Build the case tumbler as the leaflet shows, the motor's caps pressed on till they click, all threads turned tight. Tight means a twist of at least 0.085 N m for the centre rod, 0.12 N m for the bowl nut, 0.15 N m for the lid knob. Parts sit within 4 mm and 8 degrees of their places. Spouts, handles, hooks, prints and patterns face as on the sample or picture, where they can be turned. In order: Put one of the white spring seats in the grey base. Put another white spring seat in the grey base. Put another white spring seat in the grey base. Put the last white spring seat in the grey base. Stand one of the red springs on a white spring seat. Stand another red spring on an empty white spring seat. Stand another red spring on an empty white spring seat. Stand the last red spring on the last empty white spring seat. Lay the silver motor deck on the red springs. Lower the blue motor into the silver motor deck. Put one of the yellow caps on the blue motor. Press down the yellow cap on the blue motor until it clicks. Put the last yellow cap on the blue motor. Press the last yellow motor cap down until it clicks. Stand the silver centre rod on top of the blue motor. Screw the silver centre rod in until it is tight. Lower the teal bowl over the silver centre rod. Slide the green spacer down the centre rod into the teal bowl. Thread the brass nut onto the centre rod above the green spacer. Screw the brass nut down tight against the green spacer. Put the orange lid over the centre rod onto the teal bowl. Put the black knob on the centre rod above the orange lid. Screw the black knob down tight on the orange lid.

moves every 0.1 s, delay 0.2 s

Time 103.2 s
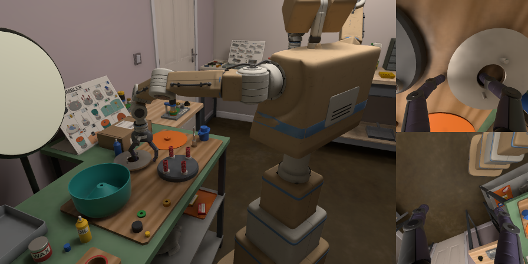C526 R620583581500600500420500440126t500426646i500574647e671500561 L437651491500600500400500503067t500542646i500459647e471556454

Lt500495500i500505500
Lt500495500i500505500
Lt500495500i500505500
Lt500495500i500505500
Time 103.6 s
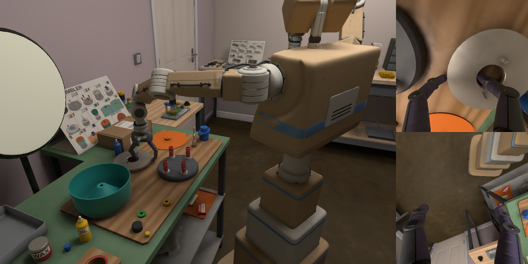C526 R620583581500600500420500440126t500426646i500574647e671500561 L437651490500600500400500503055t500536646i500464647e471556454

Lt500495499i500507499
Lt500484496i500523494
Lt500475492i500537487
Lt500472491i500541484
L502497499t500471491i500541484
L503491499t500472491
L505483498
L512471497500498500500i500541484
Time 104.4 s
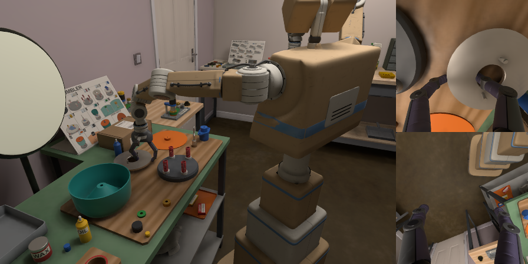C526 R620583581500600500420500440126t500426646i500574647e671500561 L437651490500600500400500503050t500533646i500466646e471555454

L519459495500497501500
L525455493500496501500
L530458492500496500500e497473479
L538469491500495500500e499477483
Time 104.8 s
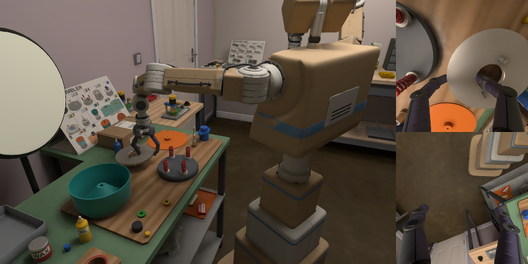C526 R620583581500600500420500440126t500426646i500574647e671500561 L443638489500600500400500500050t500533646i500466646e468545444

L546481490499493500500e498486481
L549490489500492500500e500491488
L550495488500492500500e501491493
L550496488500493499500e501495497
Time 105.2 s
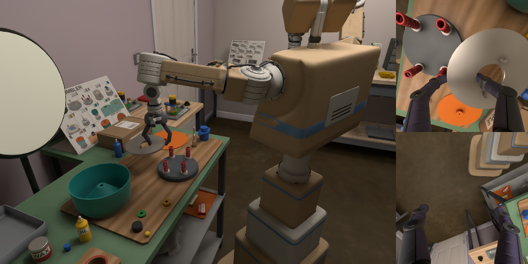C526 R620583581500600500420500440126t500426646i500574647e671500561 L460627485500600500400500491050t500533646i500466646e467538435

L549495488500493499500e501496500
L542496490499494499500
L535496492499495500500
L525497494500496500500
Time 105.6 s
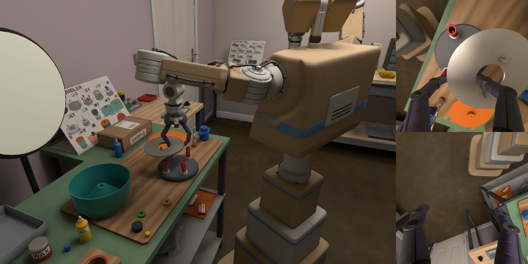C526 R620583581500600500420500440126t500426646i500574647e671500561 L480626480500600501402500481050t500533646i500466646e467536433

L515497496
hold
L503498499
hold
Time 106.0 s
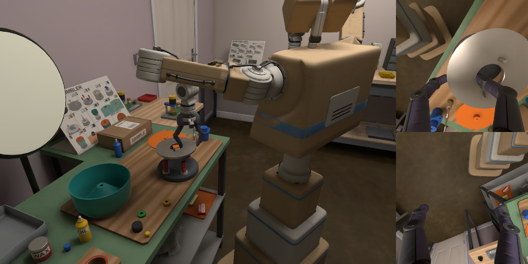C526 R620583581500600500420500440126t500426646i500574647e671500561 L489626478500600501403500476050t500533646i500466646e467536434

hold
L501501499499500502500
L500504499499500503500
L500505499500500503500
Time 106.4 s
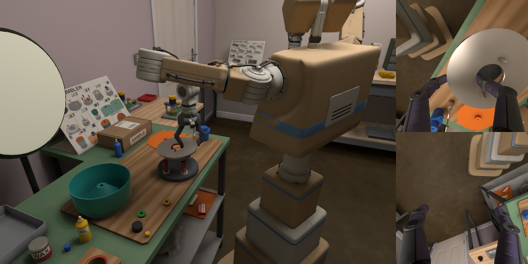C526 R620583581500600500420500440126t500426646i500574647e671500561 L490626478500600501403500476050t500533646i500466646e467536435

L500504499
L501503499500500502500
L501503499
L501505499
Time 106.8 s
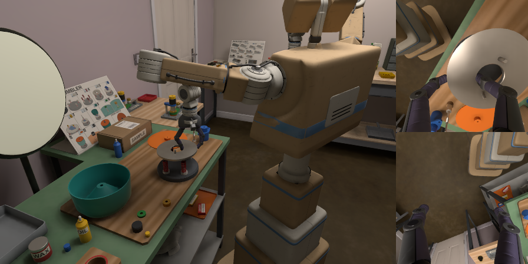C526 R620583581500600500420500440126t500426646i500574647e671500561 L489629478498600500403498476050t500533646i500466646e467538437

L500506499
L500505499
L501503499
L501500499
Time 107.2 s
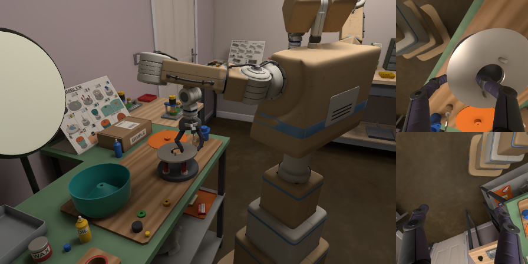C526 R620583581500600500420500440126t500426646i500574647e671500561 L489632478497600500403497476050t500533646i500466646e467540438

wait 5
L500498499
hold
hold
L500499500500500500500t500478494i500532490
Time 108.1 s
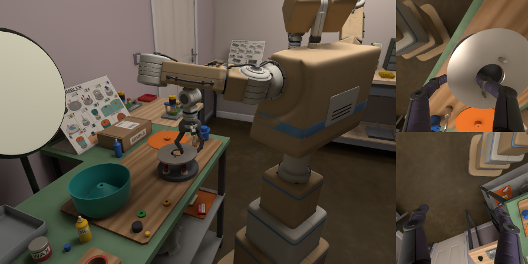C526 R620583581500600500420500440126t500426646i500574647e671500561 L489633478497600500403497476050t500533646i500466646e467540438

Lt500493499i500512498
L501499499t500501500i500499500
L501499499500501501500t500503500i500497500
Lt500504500i500495500
L501498499t500506500i500494500
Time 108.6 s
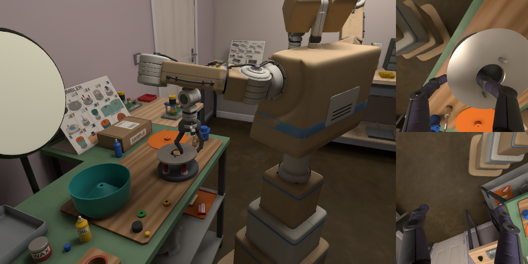C526 R620583581500600500420500440126t500426646i500574647e671500561 L489633478497600500403498476053t500535646i500465646e467540438

L501491498
L501483499t500503500i500498500
L501474503500501500500e503481500
L503470509500503500500e506472506
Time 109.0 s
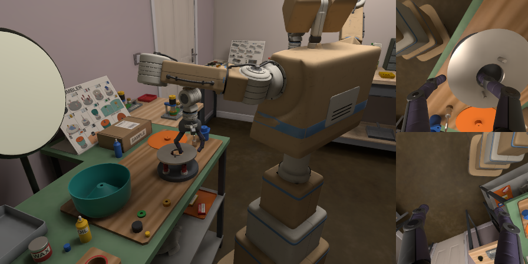C526 R620583581500600500420500440126t500426646i500574647e671500561 L489631478497600500403497477065t500541646i500459646e467538437

L507476526500506499500e510475523
L511486543500509499500t500495500i500505500
L513493552499511500500
L514496554500512500500t500495500i500505500
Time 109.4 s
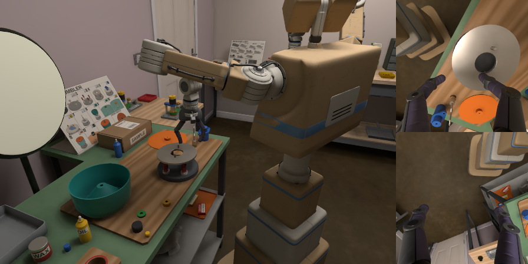C526 R620583580500600500420500440126t500426646i500574647e671500561 L491621487498600501401498484065t500541646i500459646e471529446

L514496554500513499500t500495500i500505500
L513497553500512499500t500497500
L513497553501512500500t500489498i500517497
L513499553501512500500t500495499i500506499
